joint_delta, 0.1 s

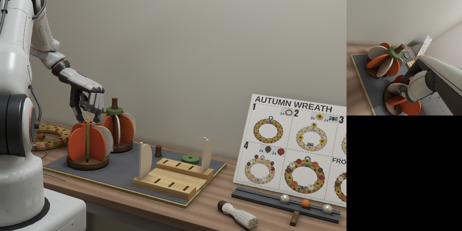R joints -36 43 77 -69 97 77, 627 237 930, -15 -16 -97, 50 -86 6, 2, tips 21 49 176, 23 82 178, 9 63 90, -14 60 81, -31 58 73. Torso joints 527. Base. Camera -471 -625 1365, 86 43 -27, 46 -89 5

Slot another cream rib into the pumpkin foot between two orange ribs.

R500496490495514485503t500498500i499504500m500499508r500498507l501498506 B500500500
